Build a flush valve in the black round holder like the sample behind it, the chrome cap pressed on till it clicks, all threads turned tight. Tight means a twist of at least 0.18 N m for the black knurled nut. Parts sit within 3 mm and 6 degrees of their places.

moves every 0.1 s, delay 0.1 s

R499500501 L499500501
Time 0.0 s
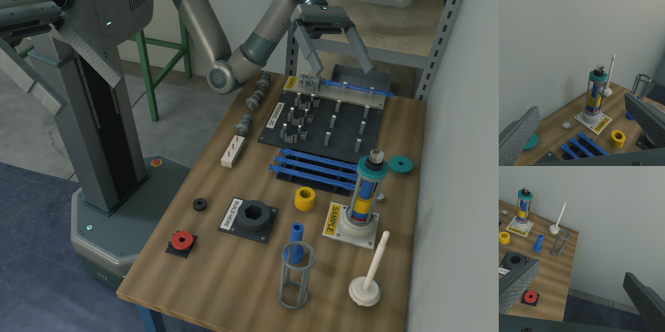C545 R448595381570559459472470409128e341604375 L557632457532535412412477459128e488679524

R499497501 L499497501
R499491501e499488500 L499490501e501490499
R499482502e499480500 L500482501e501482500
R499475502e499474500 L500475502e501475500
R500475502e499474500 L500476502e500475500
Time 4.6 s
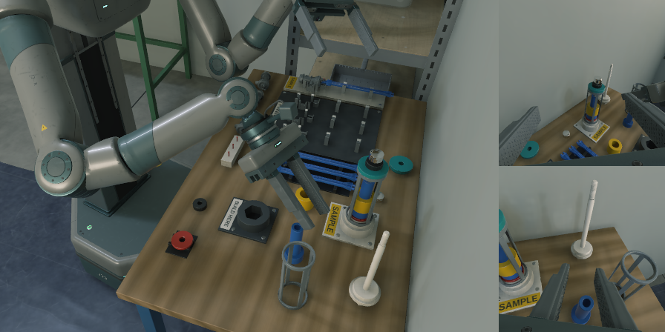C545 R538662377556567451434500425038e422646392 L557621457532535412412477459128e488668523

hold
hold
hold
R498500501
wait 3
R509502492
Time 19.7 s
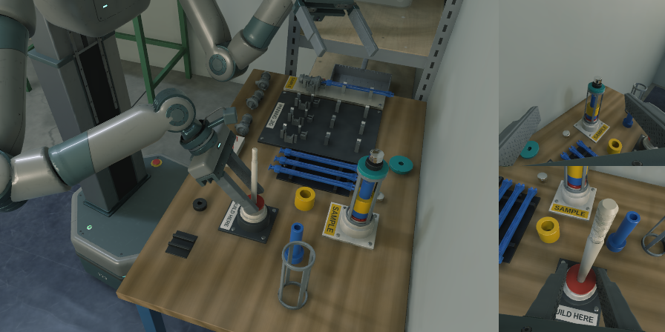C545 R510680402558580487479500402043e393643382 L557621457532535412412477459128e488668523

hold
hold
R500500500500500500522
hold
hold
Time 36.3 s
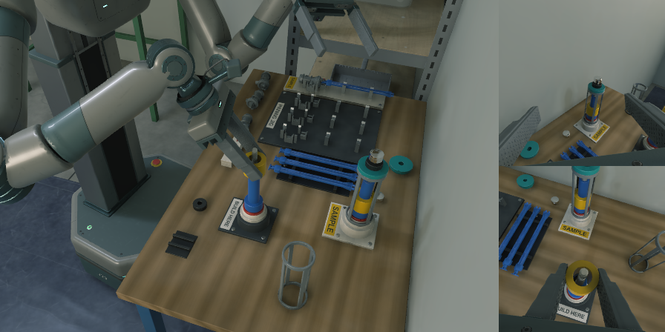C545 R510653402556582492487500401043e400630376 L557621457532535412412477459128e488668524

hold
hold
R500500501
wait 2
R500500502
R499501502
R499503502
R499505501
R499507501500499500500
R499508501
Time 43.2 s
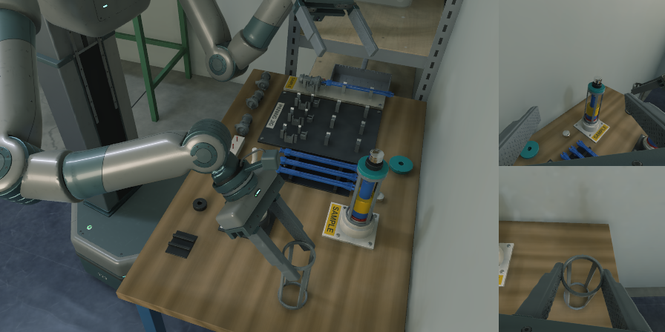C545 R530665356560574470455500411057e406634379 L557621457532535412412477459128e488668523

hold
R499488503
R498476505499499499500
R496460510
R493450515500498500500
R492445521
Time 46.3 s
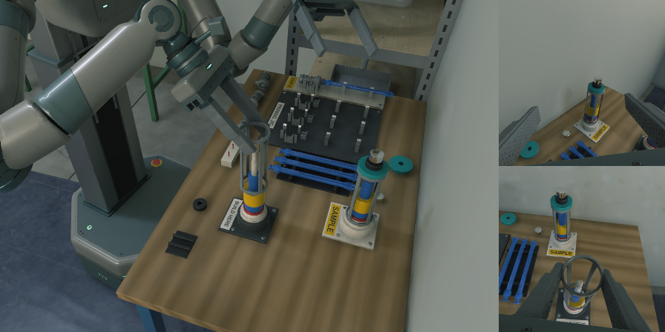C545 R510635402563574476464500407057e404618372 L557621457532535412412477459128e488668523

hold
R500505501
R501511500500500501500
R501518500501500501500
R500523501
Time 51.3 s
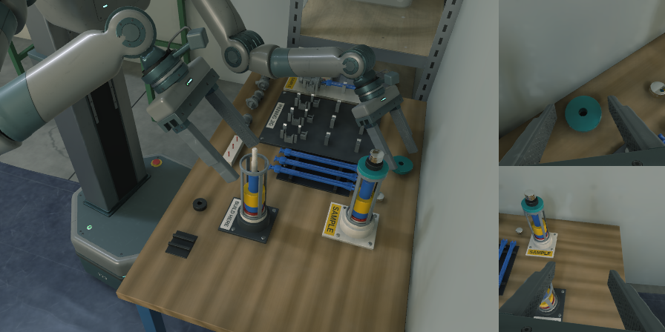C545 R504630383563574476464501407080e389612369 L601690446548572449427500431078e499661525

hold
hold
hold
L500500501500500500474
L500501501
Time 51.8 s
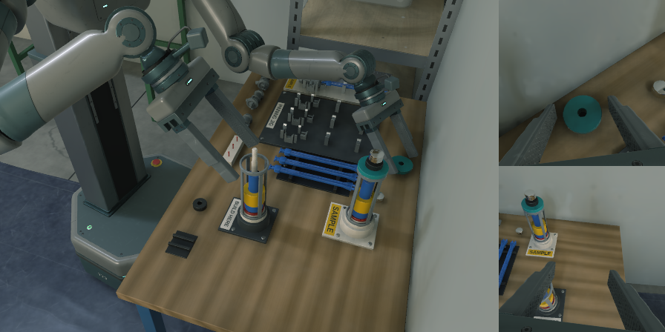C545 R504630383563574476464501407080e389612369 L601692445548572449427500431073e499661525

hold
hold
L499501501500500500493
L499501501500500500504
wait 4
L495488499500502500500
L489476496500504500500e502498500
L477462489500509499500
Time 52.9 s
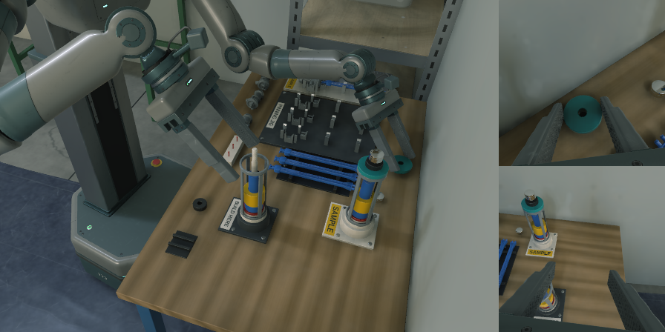C545 R504630383563574476464501407080e389612369 L600690445547572449427500432057e499661525

L465458484500515500500
L454459478499520500500
L449462477499522500500
L446465476500523500500
L446467476500523501500e502492492
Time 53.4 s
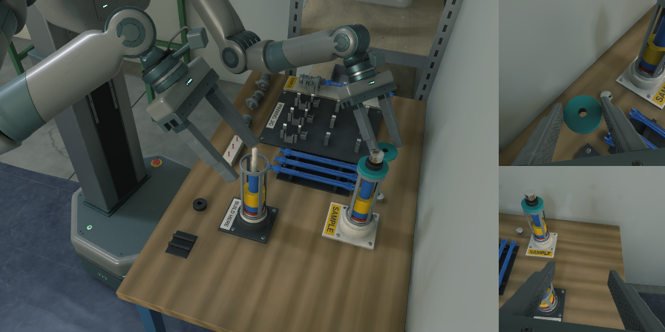C545 R504630383563574476464501407080e389612369 L583672436534571439412501453057e498660523

L447468477500523501500
L448469478500524501500
L448470478500524500500
L448470478500524500500e505484487
L447469478500523500500e512483493
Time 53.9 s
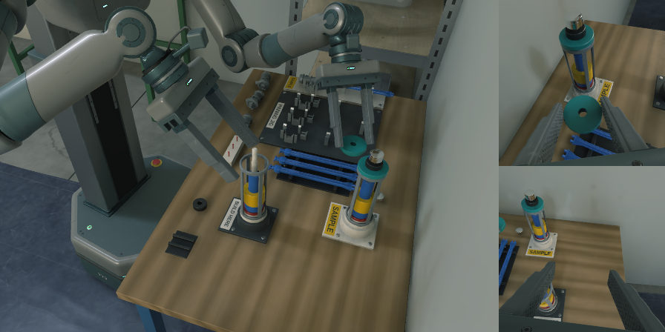C545 R504630383563574476464501407080e389612369 L560658425510572431401501487057e498656518

L447468479500523501500e519480497
L446468480500523501500e520477497
L444468479499523501500e519475495
L445468479499521501500e518473494
L449469481500518501500e515472491
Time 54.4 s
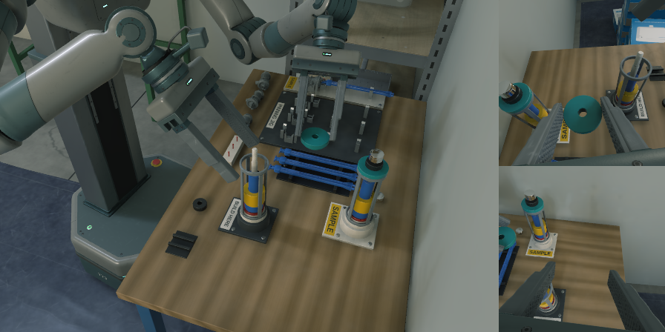C545 R504630383563574476464501407080e389612369 L535643414485572432402501522057e505647515

L461476486500512501500e508478490
L473483490500507500500e506485494
L485491495499503500500e506492500
L493496498e507495503
Le505497503
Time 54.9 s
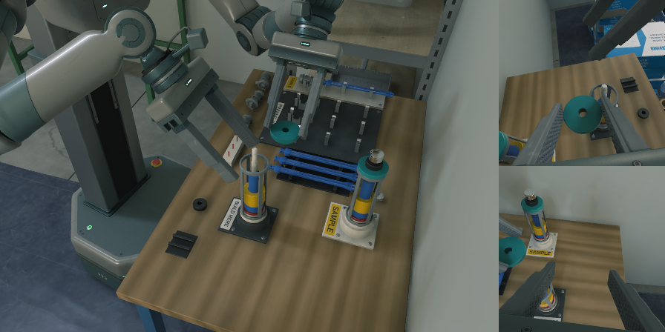C545 R504630383563574476464501407080e389612369 L522635408475572435407501536057e509639513

L498499501
hold
L499500501
hold
L499500500
L491501497
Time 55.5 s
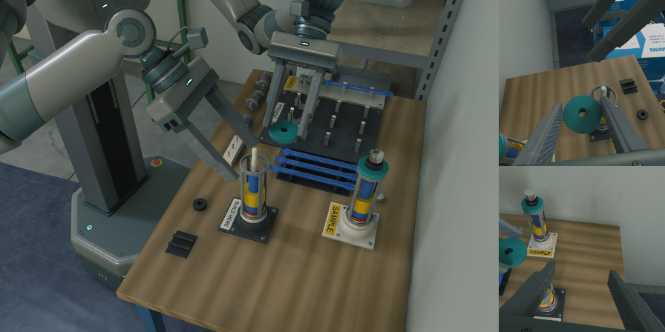C545 R504630383563574476464501407080e389612369 L521635408475572435407500536057e510638513

L482502492
L471503487
L466503484
L471504486
L480504490
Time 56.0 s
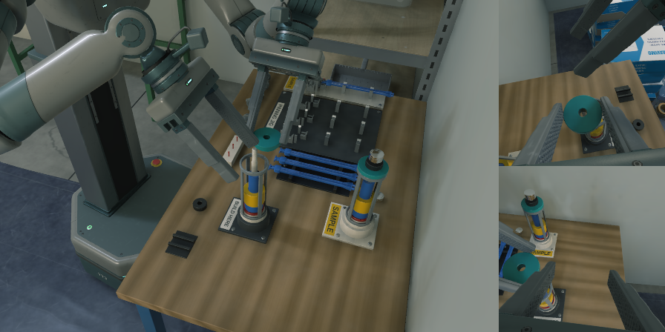C545 R504630383563574476464501407080e389612369 L511636403475572435407501536057e506640510

L489503496
L494502499
L497504500
L499507501501500500500
L500511501503500499500
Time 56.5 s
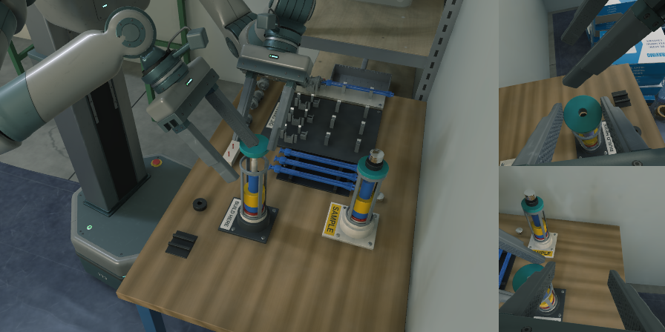C545 R504630383563574476464501407080e389612369 L507637400475572435407500536057e503641508

L500513502504500498500
L499515501505500498500
L499516501506500498500
L500514501
L500511501
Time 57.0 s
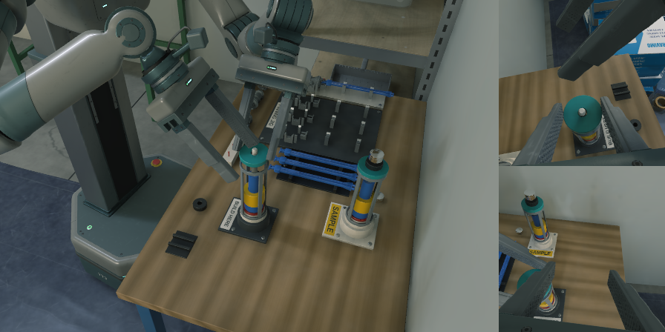C545 R504630383563574476464501407080e389612369 L507643400477577440407500536057e502641507

L500507501499500500500
L499504501498500500500
L499503501496500501500
L499503502495500502500
L500503502495500502500
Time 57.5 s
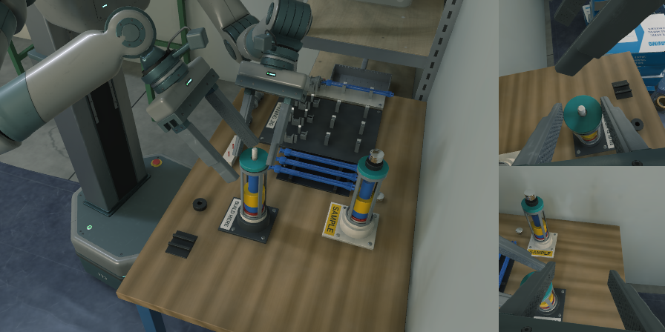C545 R504630383563574476464501407080e389612369 L507646400477576439407500536057e501642508

L500503502495500502500
hold
hold
hold
hold
L500500501500500500521
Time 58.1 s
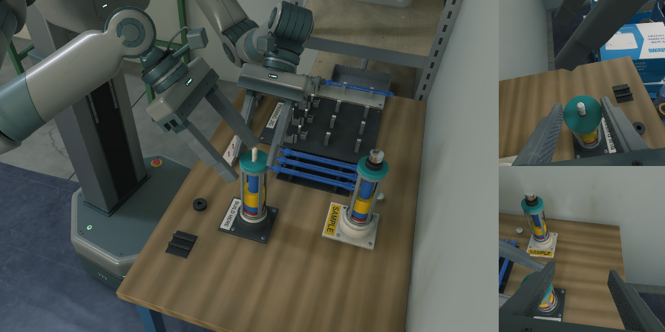C545 R504630383563574476464501407080e389612369 L507647400475572435407500536057e500647511

hold
hold
hold
R495505503500498502472 L502501506
R488514506500496505500 L508501515
R480524509500493508500 L516502524e513507518
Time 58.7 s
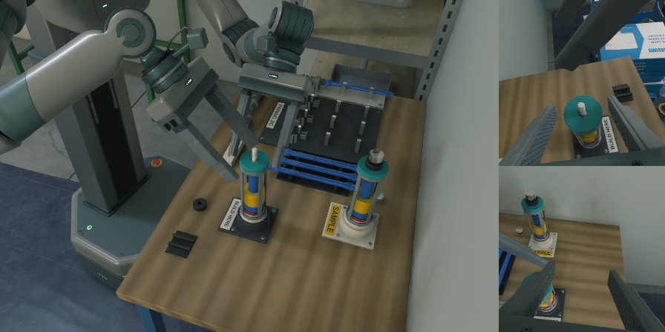C545 R503630383562575477465501406071e389612369 L507647401475572435407500536078e501647511

R474531512500489512500 L524503529
R472534513501487514500 L532505530
R472535514501486516500 L540507527
R474535515501486516500 L545508523
R476534517500486516500 L548509519
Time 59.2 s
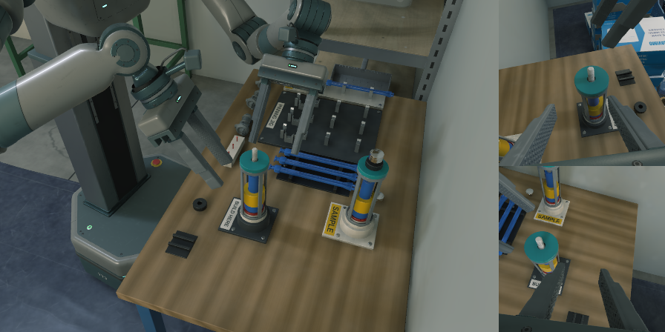C545 R492643387551585486481496402052e382612369 L519649412475572435407500536078e507649520

R478533518500486516500 L544508514
R481533520500486516500 L534507510
R483532521501487516500 L521504505
R484533522501487515500
R486533524500486515500e522508503
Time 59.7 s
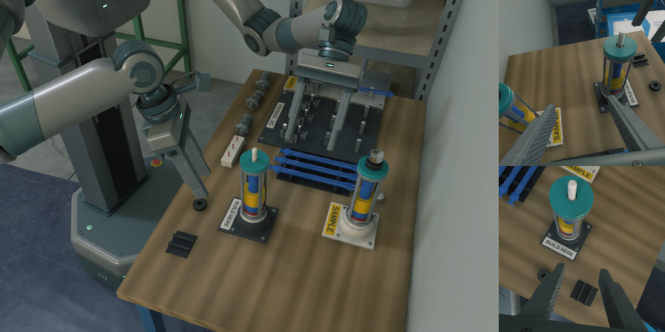C545 R483658395530595495504494400052e385614369 L536652418475572435407500536078e514646525

R489533526500486515500
R491533528500486516500
R493535530501487515500
R495532528500490512500
R496525523500493508500
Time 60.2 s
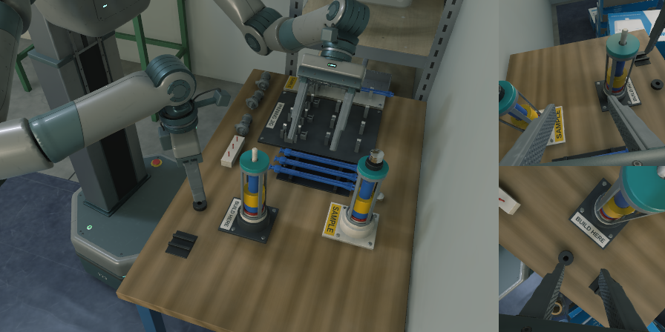C545 R478674406507600500527498404052e397620372 L537652418475572435407500536078e514645525

R498516515
R499508508
hold
hold
hold
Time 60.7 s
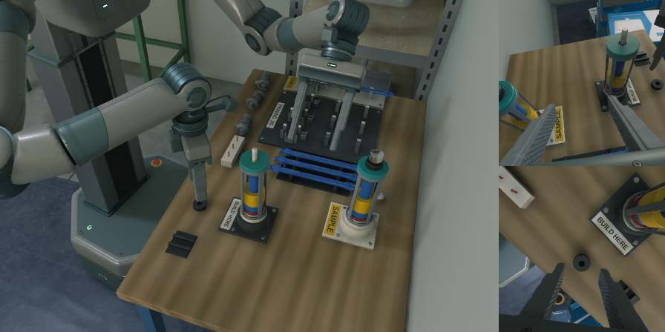C545 R477681413500600500533500405052e402624374 L537652418475572435407500536078e514645525

R499509500
R499518500
R499529500
R499533501
R499529501
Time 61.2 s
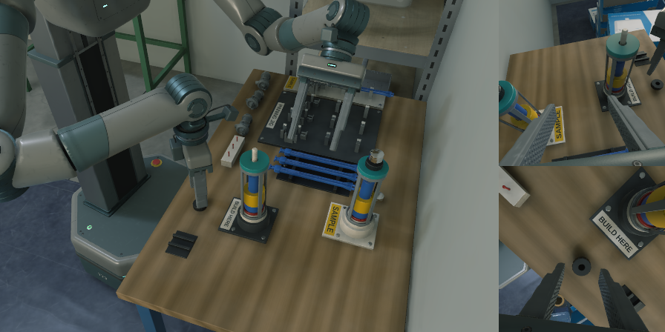C545 R477688413500600500532500405052e402626375 L537652418475572435407500536078e514645525

R499522501
R499512500
R499506501
hold
hold
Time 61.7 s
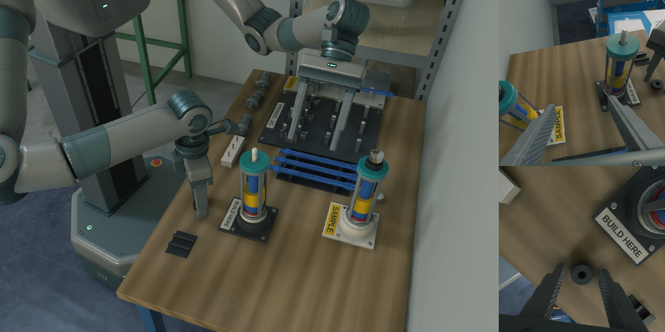C545 R477695413500600500533500405052e400630376 L537652418475572435407500536078e514645525

R500500500500500500474
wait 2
R500501501
hold
R499501501500500500493
R499501501500500500504
hold
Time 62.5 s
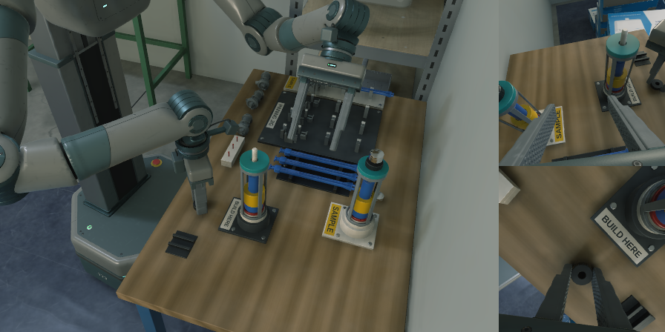C545 R477695413500600500533500405031e400630376 L537652418475572435407500536078e514645525

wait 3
R500488500500498500500
R501475500500494500500
R504461499500488500500
R505457498500482500500
R506456497500479500500
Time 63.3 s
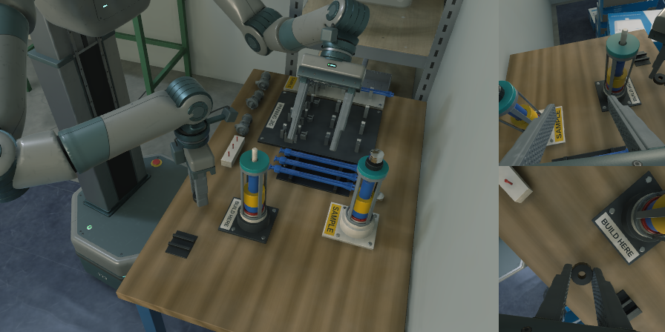C545 R478686412500600500542500409031e402627375 L537652418475572435407500536078e514645525

R507458497500478501500
R507460497500478501500
R507461497500478500500
R507462497500478500500e511468494
R507463497500478500500e511464494
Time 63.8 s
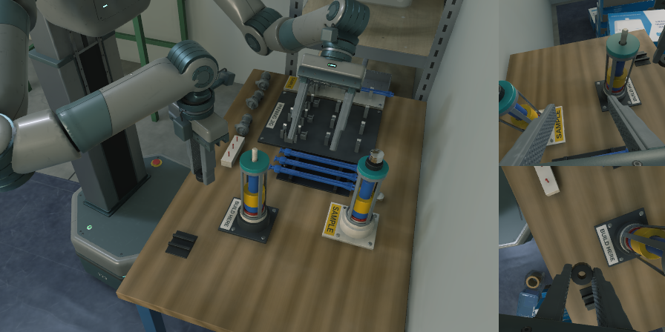C545 R481667411500600500570500429031e407617373 L537652418475572435407500536078e514645525

R508463496500478500500e510466495
R509463495500478500500e509466496
R512463494500478500500e512465498
R515463493500478500500e513461499
R520464490500478500500e517467502
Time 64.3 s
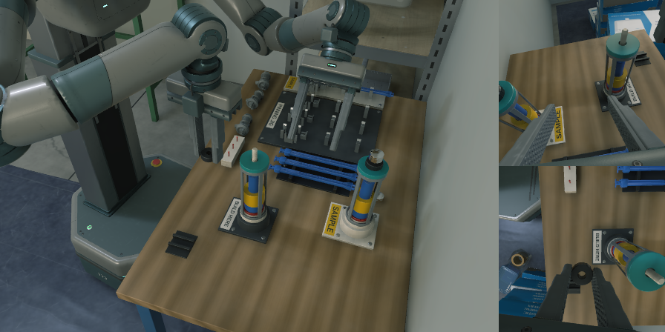C545 R486650408500600500590500457031e411601371 L537652418475572435407500536078e514645525

R524466488500479500500e519468504 Le500499500
R524475488500485500500e518473504
R519485490e512479504
R512493494499497499500e509489503
R506497497
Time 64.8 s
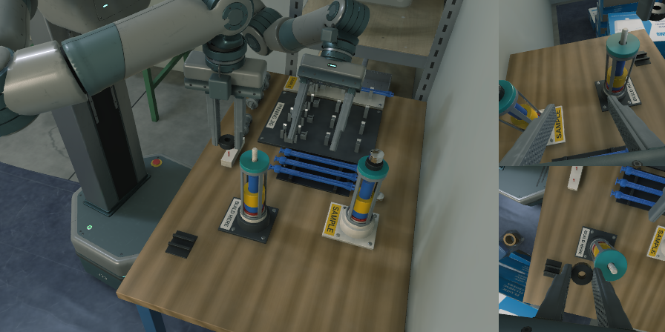C545 R496638403499600500598501480031e418587372 L537652418475572435407500536078e514645525

L499500501
hold
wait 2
R506501501
R514501500
R522501500
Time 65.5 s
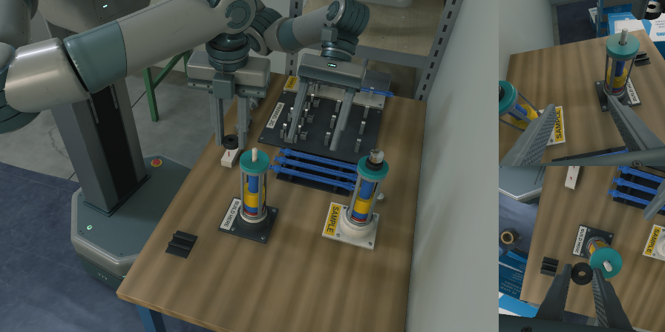C545 R497637402500600500598500481031e420586372 L537652418475572435407500536078e514646525

R526501500
R521502500
R514503500
R507503501
R503502501 L499500501
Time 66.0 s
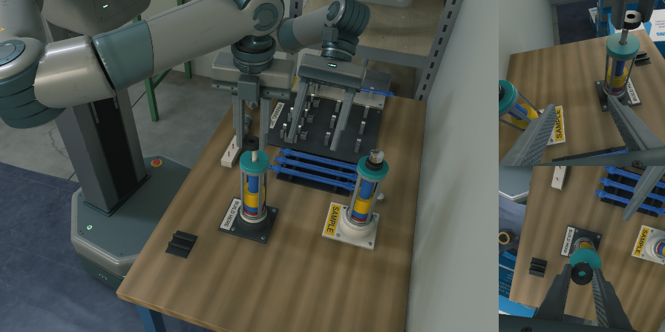C545 R507638402500600500598500481031e428586376 L537652418475572435407500536078e514646525

R501504501
R500507501
R499511501
R499514501
R499516500
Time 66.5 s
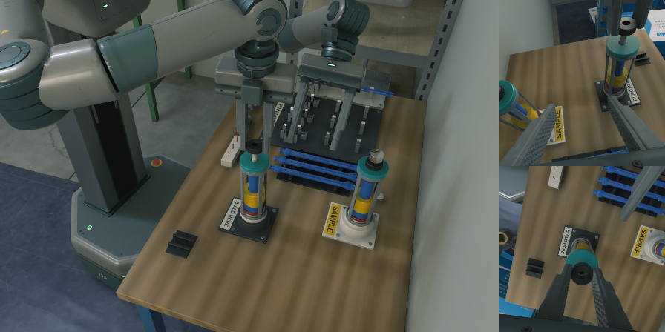C545 R508640402500600500598500481031e428588376 L537652418475572435407500536078e514646525

R499517500500502500500
R499512501500513500500
R499506501500526500500
R499502501500542500500
R499502501500553500500
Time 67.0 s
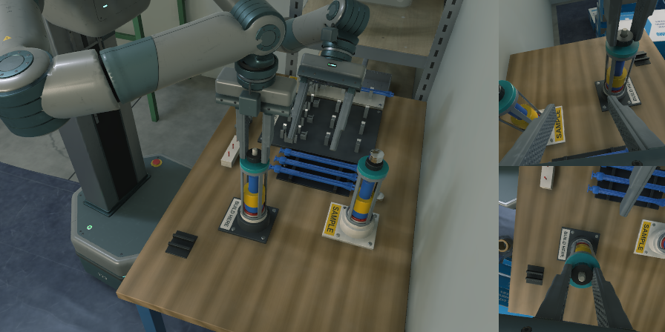C545 R508646402500600500594500467031e428591376 L537652419475572435407500536078e514646525

R499502501500560500500
R499502501500562500500
R499502501500563500500
R499502501500563500500
R499502501500563500500e500499500
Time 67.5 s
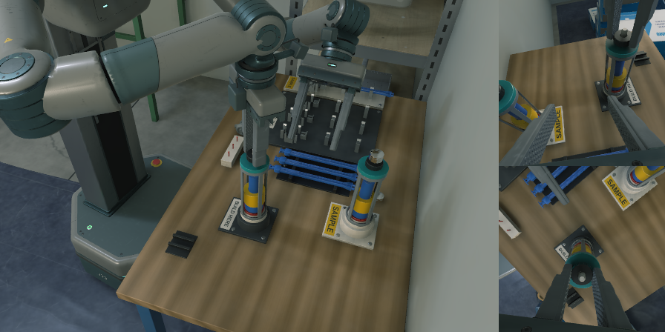C545 R508646402500600500533500406031e428592376 L537652419475572435407500536078e514646525

R499502501500563500500
R499502501500563500500
R499502501500563500500
R499502501500563500500
R499502501499562500500
